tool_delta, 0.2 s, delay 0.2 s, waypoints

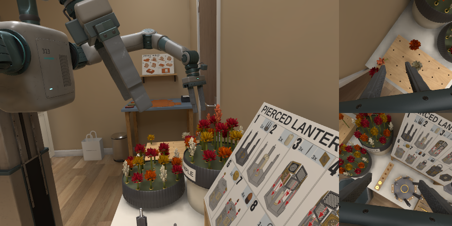R -72 58 395, 35 93 14, 37 0 -93, 128. L 139 225 1014, 14 98 -15, -72 0 -69, 53. Base. Camera 475, -1 23 97, 100 5 0

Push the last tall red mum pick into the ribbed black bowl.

R501500500 L489440498501500501500 B500500500
